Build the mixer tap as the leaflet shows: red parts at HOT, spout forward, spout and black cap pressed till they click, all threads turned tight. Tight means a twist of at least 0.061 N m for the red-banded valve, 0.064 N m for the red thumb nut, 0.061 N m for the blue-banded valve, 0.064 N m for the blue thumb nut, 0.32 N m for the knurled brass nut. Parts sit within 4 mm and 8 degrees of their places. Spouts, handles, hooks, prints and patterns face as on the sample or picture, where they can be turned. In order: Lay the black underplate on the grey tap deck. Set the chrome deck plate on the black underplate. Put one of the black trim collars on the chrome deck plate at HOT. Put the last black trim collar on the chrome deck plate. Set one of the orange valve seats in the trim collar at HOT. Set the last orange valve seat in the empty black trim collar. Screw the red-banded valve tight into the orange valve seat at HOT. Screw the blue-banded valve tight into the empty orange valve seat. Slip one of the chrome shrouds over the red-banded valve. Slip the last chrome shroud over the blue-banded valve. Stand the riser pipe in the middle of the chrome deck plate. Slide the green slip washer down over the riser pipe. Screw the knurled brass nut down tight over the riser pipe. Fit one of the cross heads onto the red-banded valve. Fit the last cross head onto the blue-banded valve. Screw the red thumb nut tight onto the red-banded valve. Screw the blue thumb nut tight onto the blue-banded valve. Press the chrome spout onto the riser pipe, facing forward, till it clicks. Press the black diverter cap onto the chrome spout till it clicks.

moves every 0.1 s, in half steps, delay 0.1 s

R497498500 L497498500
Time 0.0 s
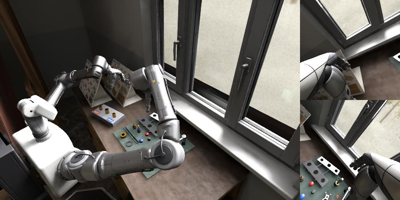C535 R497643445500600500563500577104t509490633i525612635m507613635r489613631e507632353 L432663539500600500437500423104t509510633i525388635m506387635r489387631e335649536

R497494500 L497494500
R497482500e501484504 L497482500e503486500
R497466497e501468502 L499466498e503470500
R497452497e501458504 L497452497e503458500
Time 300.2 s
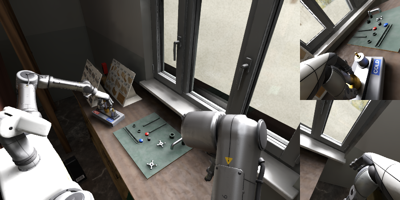C535 R548618328500600501596500527104t509490633i525612635m507613635r489613631e504608247 L404706525499600501400499503034t514475634i526424636m507424635r489454560e318618477

L501498497497582499500t500490498
L499498498498594501500
L499498498498602501500e589540539
L499498498498604501500
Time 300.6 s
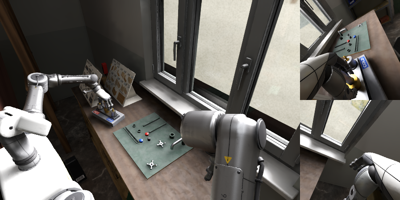C535 R548617328500600501596500527104t509490633i525612635m507613635r489613631e504608246 L404706525500600501426499568034t514475634i526424635m507424636r489454560e331625484

L499498498498604501500t501490498
L499498498498604501500t501490498e607532522
L499498498499604503500t500490498
L499498498499606503500t500490498
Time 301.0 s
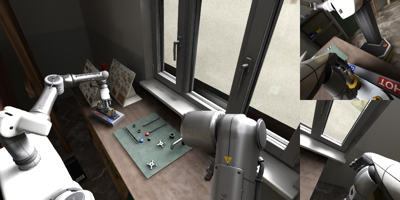C535 R548618328500600501596500527104t509490633i525612635m507613635r489613631e504608247 L404706525501600501486500599034t514475634i526424635m507424636r489454560e350632488

L497498499499606503500t500490498e572514502
L497498499501604502500t500490498
L497498499501584502500t500490498
L497498499501544502500t500490498
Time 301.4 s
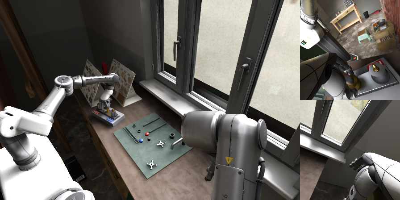C535 R548618328500600501596500527104t509490633i525612635m507613635r489613631e504608246 L404706525501600500559500581034t514475634i525424635m507424636r489454560e360634489

Lt500492499i499507499
L498498501501500502500t500490498
Lt500489498i499508499
Lt500490498
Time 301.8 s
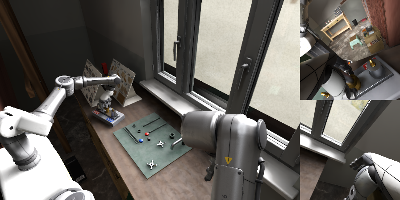C535 R548618328500600501596500527104t509490633i525612635m507613635r489613631e504608246 L404706525500600500560500580035t514475634i525424636m507424636r489454560e361634489

L497498499500500500500t500494499i500504499m500503499
L496498500500504500500t500499500i500501500m500501500
L496498500500504500500t500501500i500499500m500499500
hold
L497498499500490500500t500501500i500499500m500499500e509498500
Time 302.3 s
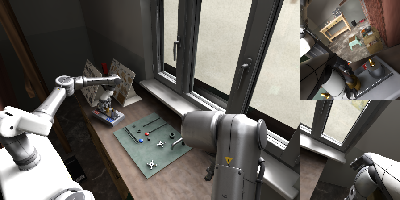C535 R548618328500600501596500527104t509490633i525612635m507613635r489613631e504608246 L404706525500600500562500578038t514477634i525422636m507423636r489454560e360634489

L497500499500472500500t500501500i500499500m500499500e506498499
L497500499500448500500t499504500i500495500m500495500
L498498496500420500500t499506500i500494500m500494500r500502505
L496498497499402498500t499504500r500503507e462496499
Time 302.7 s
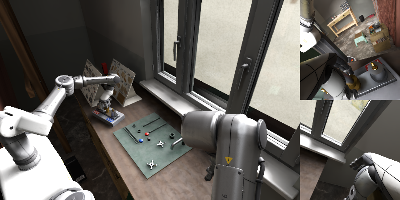C535 R548618328500600501596500527104t509490633i525612635m507613635r489613631e504608246 L404706525499600500529500596046t513480634i525418636m507418636r489454561e358633489

L496498497499396498500r500502508
L497496499499398498500r500501506
L499498498501396497500e416478488
L499498498501396497500r500500502
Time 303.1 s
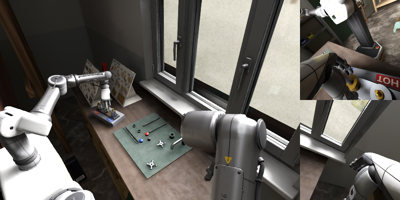C535 R548618328500600501596500527104t509490633i525612635m507613635r489613631e504608246 L404706525499600500462499593050t513482634i525416636m507416636r489457570e343630487

L498496496499394498500
L498496496501396497500e411464469
L497498499501396497500
L499498498501404497500
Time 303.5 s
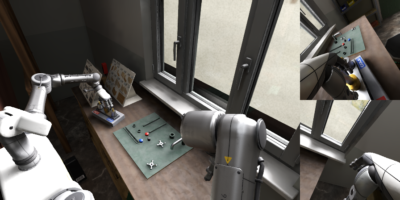C535 R547617328500600501596500527104t509490633i525612635m507613635r489613631e504608246 L404706525498600500408498538050t513482634i525416636m507416636r489457571e324622480

L498498496501422497500e457466472
L500496496503436496500
L501498497504440498500
L501498497502444499500
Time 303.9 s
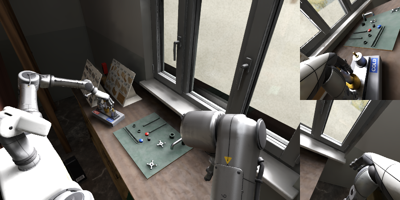C535 R548618328500600501596500527104t509490633i525612635m507613635r489613631e504608247 L404706526499600500403499476050t513482634i525416636m507416636r489457571e316616475

L500498496501448497500
L502498495501448497500
L502498495502444499500e481528498
L500500496502428499500
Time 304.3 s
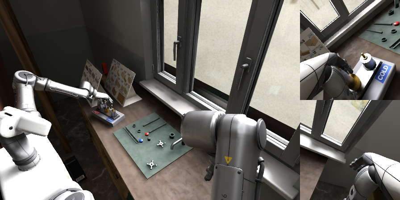C535 R548618328500600501596500527104t509490633i525612635m507613635r489613631e504608247 L404706525499600499417499444050t513482634i525416636m507416636r489457571e312618474

L499500498501410497500
L502496499501400497500
L502496499502398499500
L502498499501396502500
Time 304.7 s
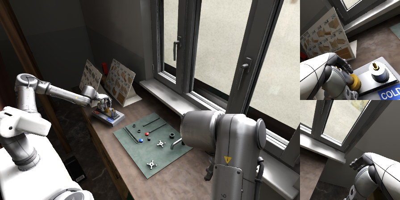C535 R548618328500600501596500527104t509490633i525612635m507613635r489613631e504608247 L404706525501600500480500402050t513482634i525416636m507416636r489457571e317622478

L500500500501398502500e588508537
L499500498499398503500
L499498498499396503500
L500498496499396503500e599504524
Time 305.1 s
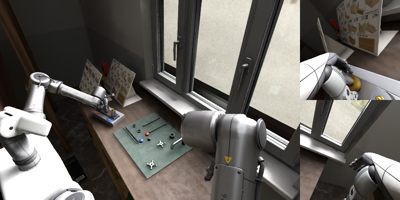C535 R548618328500600501596500527104t509490633i525612635m507613635r489613631e504608247 L404706526502600500555499417050t513482634i525416636m507416636r489457571e335625484

L500498496499402503500
L500496496499436503500e565500510
L500498496497476504500
hold
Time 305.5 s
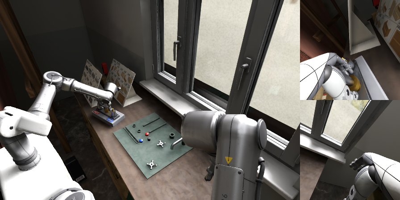C535 R548618328500600500596500527104t509490633i525612635m507613635r489613631e504608247 L404706525501600501587500451050t513482634i525416636m507416636r489457571e347624487

hold
L500498500t500498500i500503500m500503500
L501498502500502500500t501495500i500507499m500506499
L501498502500504500500t501495500m500506499
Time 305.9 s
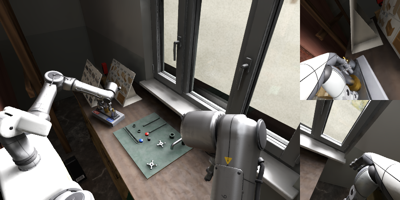C535 R548618328500600501596500527104t509490633i525612635m507613635r489613631e504608247 L404706525500600500587500451047t513481634i525418636m507418636r489457571e348624487

L499498498500506500500t501495500i500506500m500506500
L499498498500506500500t501495500i500504500m500505500
L497498499500508500500t500499500i500504500m500501500
L497500499500518500500t500498499i500501499m500502499
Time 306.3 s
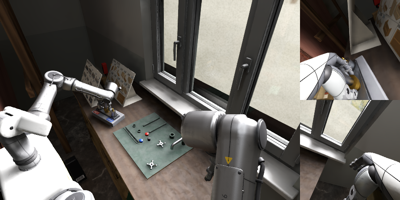C535 R548618328500600501596500527104t509490633i525612635m507613635r489613631e504608247 L405706525500600500585500448037t514477635i526424636m507423636r489457571e347624487

L497500499501530497500t500493498i500503499m500503498r500500498
L497500499501558497500t501492499m500503499r500500497
L497498499500588500500t500493499r500500497
L497498499500600500500t500493499r500500497e420490479
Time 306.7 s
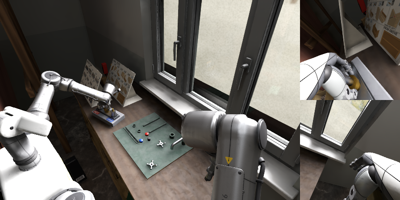C535 R548618328499600501596500527104t509490633i525612635m507613635r489613631e504608247 L405706525500600500562500422036t514477634i526425635m507424635r489457569e337624485

L497500499499602498500t500493499r500500497
L497500499499604498500t500493499r500500497
L497498499501604497500
L497498499501604497500t500493499r500499498
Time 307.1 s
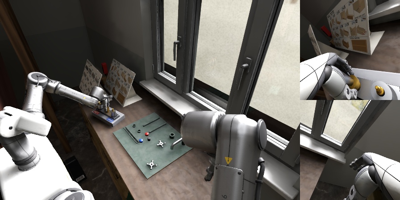C535 R548618328500600501596500527104t509490633i525612635m507613635r489613631e504608246 L405706525499600500490500401036t514477634i526425635m507424635r489456565e319622478

L496498500499602498500e450488471
L496498500499588498500
L498500501498574496500e493480490
L498500501498568496500t500494499r500499499
